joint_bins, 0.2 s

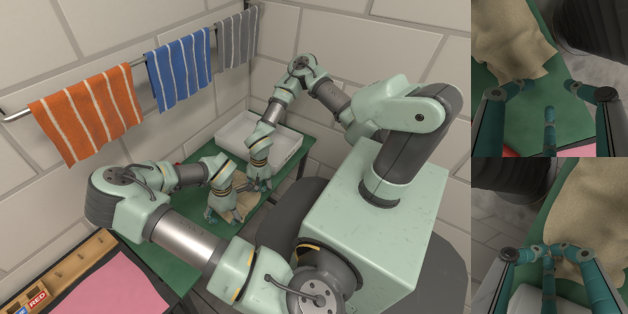R joints 101 31 -128 125 -117 69 -106, 368 -147 831, -5 0 -100, 100 0 -5, 3, tips 0 -10 143, 8 3 143, -8 4 143. L joints 106 17 -119 123 -110 72 -97, 370 51 885, 0 0 -100, -100 0 0, 52, tips 0 34 147, 29 -17 147, -29 -16 147. Torso joints 348. Base. Camera 49 362 1625, 45 -53 -72, -78 -62 -3

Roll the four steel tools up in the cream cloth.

128 128 128 127 128 128 127 47 128 131 126 125 126 125 131 126 124 128 128 128 128 128 128 128 93 128 128 128 128 128 128 128 128 128 128 128 128 128
